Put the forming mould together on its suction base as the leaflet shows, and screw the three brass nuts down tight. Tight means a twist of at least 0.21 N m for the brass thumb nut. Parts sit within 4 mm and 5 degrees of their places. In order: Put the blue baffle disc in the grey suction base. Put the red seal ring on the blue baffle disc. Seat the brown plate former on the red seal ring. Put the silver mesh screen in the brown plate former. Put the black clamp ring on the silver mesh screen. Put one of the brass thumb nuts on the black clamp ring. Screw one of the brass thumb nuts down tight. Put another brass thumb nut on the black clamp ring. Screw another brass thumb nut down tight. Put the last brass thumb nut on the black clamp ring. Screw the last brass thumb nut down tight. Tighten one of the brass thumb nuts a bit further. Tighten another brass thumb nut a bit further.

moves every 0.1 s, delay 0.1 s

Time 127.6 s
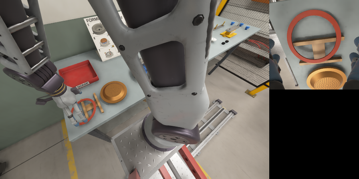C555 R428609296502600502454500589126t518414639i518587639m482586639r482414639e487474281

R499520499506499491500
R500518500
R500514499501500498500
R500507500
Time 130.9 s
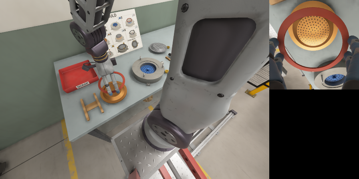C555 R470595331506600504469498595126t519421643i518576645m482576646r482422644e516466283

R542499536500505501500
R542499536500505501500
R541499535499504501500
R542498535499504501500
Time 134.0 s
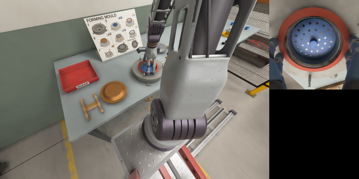C555 R524610377500600500489500599126t519421643i518578645m482578645r482421645e527474316

Rt500499499i500500499m500500499
Rt500499499i500501499m500501499r500499499
Rt500495497i500505497m500505497r500496497
Rt500496498i500505497m500506497r500496497
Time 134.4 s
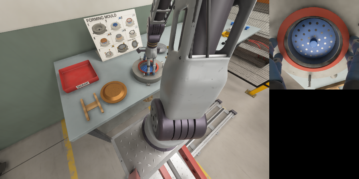C555 R524610377500600500489500599126t519419642i518579644m482578644r482420643e527474316

Rt500498499m500504497r500498498
Rt500501501m500502499
hold
hold
R500487500t500499499i500501499m500501499r500498499
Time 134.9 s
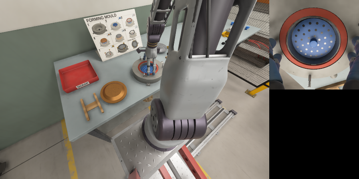C555 R524610377500600500489500599126t519416641i518583641m482583641r482417641e527474316

R498473498t500496497i500504497m500505497r500495497
R489467490t500492494i500508494m500508494r500491494
R478471482t500490492i500511492m500511492r500489492
R468482474t500491492i500511493m500510493r500490493
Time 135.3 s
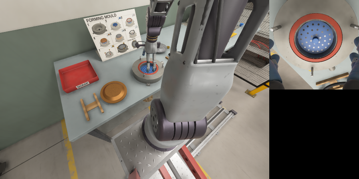C555 R521599374500600500489500599126t519411637i518588638m482588638r482412638e527471308

R462494469
R459501466m500504498r500496498
R459503466
R459504466
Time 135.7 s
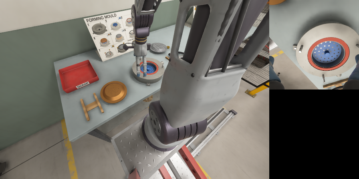C555 R504596361501600500489500599126t519404631i518597632m482596632r482403632e523468296

R459503466
R459503466
R459504466
R459506467
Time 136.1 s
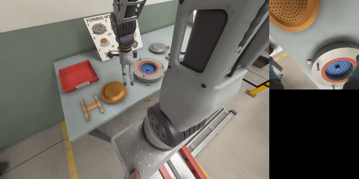C555 R487598345501600500489500599126t519404630i518598632m482597632r482403632e520467289

R460510467
R463519470
R469527475
R480529485
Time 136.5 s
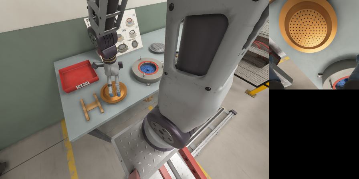C555 R470604332501600500489500599126t519404630i518598632m482597632r482403632e514467288

R491525493
R497515498
hold
R500500501500500501500
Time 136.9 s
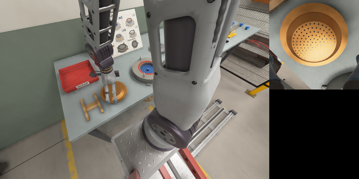C555 R466612329501600500489500599126t519404630i518598632m482597632r482403632e505470294

hold
hold
R499507499
R499515499
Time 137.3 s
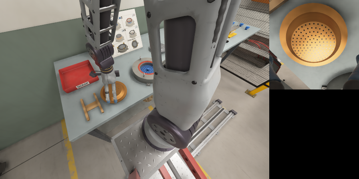C555 R466612329500600500489500599126t519404630i518598632m482597632r482403632e505470294

R500520500
R500519500
R500517500
R500512499
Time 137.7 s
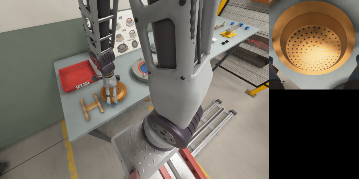C555 R466621329500600500489500599126t519404630i518598632m482597632r482403632e499473299

R500506500
R500502500
hold
hold
Rt500500501i500499501m500498501r500501501
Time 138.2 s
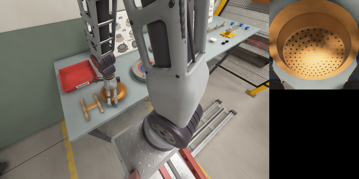C555 R466623329500600500489500599126t519404630i518598632m482597632r482403632e497474301

Rt500504504i500495503m500494503r500505503
Rt500507506i500491505m500491505r500509505
Rt500510508i500489507m500490507r500511507
Rt500510508i500490507m500495504r500510507
Rt500499499i500498501m500499500r500502501
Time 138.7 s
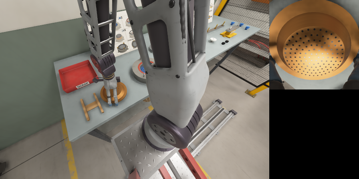C555 R466623329500600500489500599126t519410637i518591636m482590636r482409636e497474301

Rt500506502i500486506m500487505r500514506
Rt500514505i500473510m500474510r500526510
Rt500522509i500463513m500465512r500537513
R500499500r500537513
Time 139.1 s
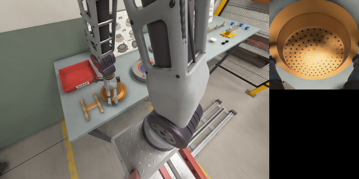C555 R466623329500600500489500599126t519412637i518588637m482588637r482410636e497474301

R500497500i500465512
R500495500
R500493500
R500494500
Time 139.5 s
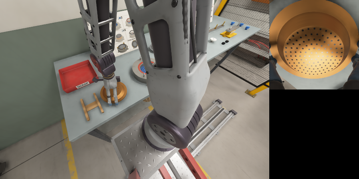C555 R466622329500600500489500599126t520413637i518588637m482587637r482412637e498474301

hold
hold
R506501507
R513503514
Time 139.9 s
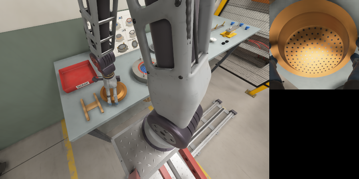C555 R467621329500600500489500599126t520413638i518588637m482587638r482412637e498474300

R519503520
R522502523
R524502525
R524502525
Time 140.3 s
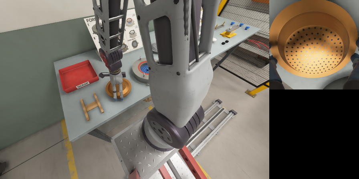C555 R474622338499600502488498599126t520413638i518588637m482587638r482412637e501474304

R521502522
R518502517
R511502510
hold
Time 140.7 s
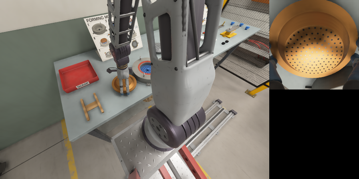C555 R482622347499600502488498599126t520413638i518588637m482587638r482412637e506474309

hold
hold
Rt499509504i500483507m500484507r500517507
Rt500501500i500500501m500500501r500500501
Rt500499500i500501500m500501500r500499500
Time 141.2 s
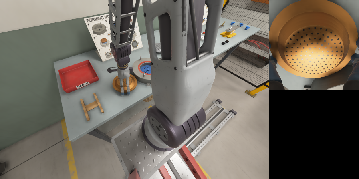C555 R483622347500600502488498599126t520413638i518588637m482587637r482412637e506474309

Rt500499500i500500499m500500499r500499500
Rt500499499i500499499m500500499r500500499
Rt500499499i500500499r500500499
Rt500499498i500501500m500502500r500499499
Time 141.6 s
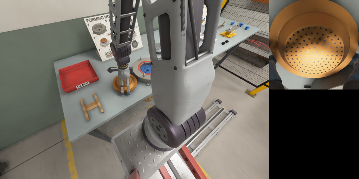C555 R483622347500600501488499599126t520411636i518590635m482589636r482409636e506475310

Ri500502500r500498499
R500493500r500499499
R500481500m500498501
R500474499t499499500m500500499r500499500
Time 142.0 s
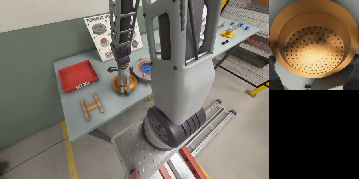C555 R483621347500600500489500599126t520410635i518592635m482591636r482408635e507474309

R500475500t499498499i500501499m500501499r500498499
R500482500t499498499m500503498
R500492500
Rt500499500m500502499
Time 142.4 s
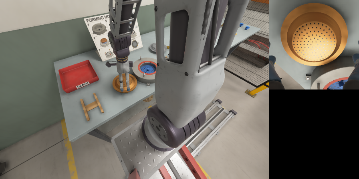C555 R483611347500600500489500599126t519408634i518593635m482592635r482407634e512470301

Rt500499500
hold
R500499500500498499500t500502502i500497502m500496503r500504503
R500497500501493498500t500506505i500493505m500492506r500507506
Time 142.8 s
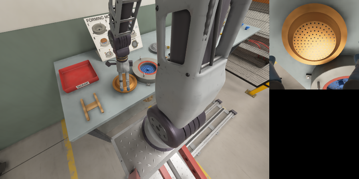C555 R483611347500600500488500599126t519407634i518593634m482594634r482407634e512470300

R499496499502489497500t500509507i500490507m500489507r500511507
R498495499502488497500t500511508i500489508m500489507r500512508
R497496498502488497500t500511507i500488507m500489507r500512507
R497496498502488496500t500511506i500488506m500489506r500511506
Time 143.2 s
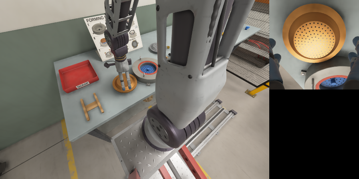C555 R482609347504600503473498596126t519417642i518583641m482582641r482418642e512470299

R497497498502488496500t500510504i500488504m500489504r500512504
R497498498501488496500t500508502i500490502m500488502r500511502
R497498497501488496500t500506501i500491501m500490501r500510501
R496498497501488496500t500504500i500491500m500490500r500509500
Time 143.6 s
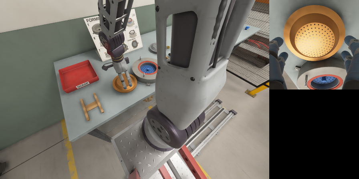C555 R481608346509599506455498589123t519429647i518569646m482568647r482432647e511469297

R496498497501489496500t500505500i500490500m500491500r500510500
R496499497501489496500t500507500i500489500m500490500r500511500
R496499497501488496500t500509500i500489500m500489500r500511500
R496499497500488495500t500509500i500489500m500488500r500511500
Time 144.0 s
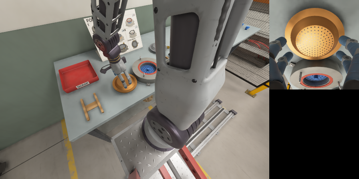C555 R480607345513599510440500580104t519437647i518557647m482557647r482444647e510469295

R496499497500489495500t500509500i500489500m500488500r500511500
R495500497500489496500t500508500i500488500m500488500r500512500
R495500497500488496500t500508500i500488500m500488500r500512500
R496500497500488495500t500509500i500488500m500488500r500512500
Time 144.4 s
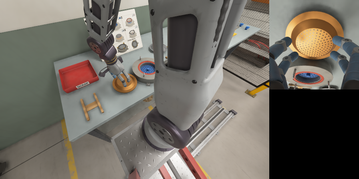C555 R478607343518598513427504568080t519448647i518544646m482543647r482457647e507470295

R496499497500489495500t500509500i500488500m500488500r500512500
R496499497500489495500t500510500i500488500m500488500r500512500
R496500497500489495500t500509500i500488500m500489500r500511500
R496500497500489495500t500510500i500495500m500495500r500505500
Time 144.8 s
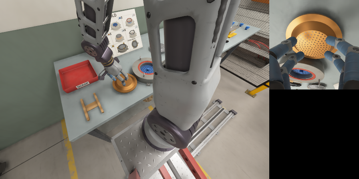C555 R476606342523596517417510555055t519459647i518530647m482529647r482471647e505470294

R495500497499489495500t500510500i500495500m500495500r500505500
R495500497499488494500t500511500m500498500
R496500497499489494500i500499500m500499500r500501500
R496500497499489495500t500507498i500489497m500489497r500511497
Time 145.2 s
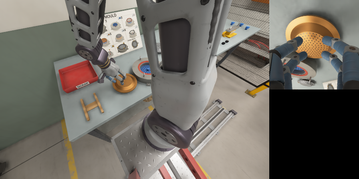C555 R474606341528594520410518539036t519471647i518524647m482524647r482477647e502471294

R496501497499489495500t500502500i500499500m500499500r500501500
R496500497499489494500t500502500i500499500m500499500r500501500
R496500497498489494500t500501500i500504501m500505501r500495501
R496501497498489494500t500502500
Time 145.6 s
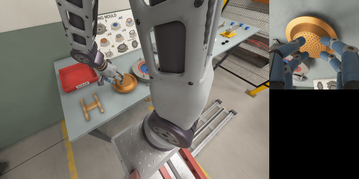C555 R473606340532592523406526524029t519475647i518521646m482521646r482480646e499472293

R496501497498489494500
R495500497498489494500
R496500497498490494500
R496501497498490493500
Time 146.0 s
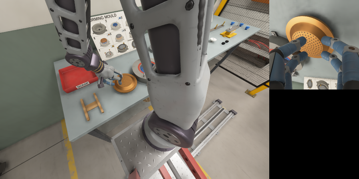C555 R471606338536590526407535507029t519477647i518523646m482523646r482477647e496473293

R496501497498490493500
R496501497498490494500
R496501497497489494500
R495501497497489493500
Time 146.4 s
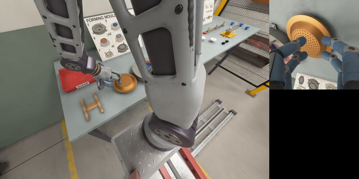C555 R470607337540587529411544492029t519477647i518523646m482523646r482477647e492474293

R495501497497490493500
R496501497497490493500
R497502497497490493500
R496503497497490493500
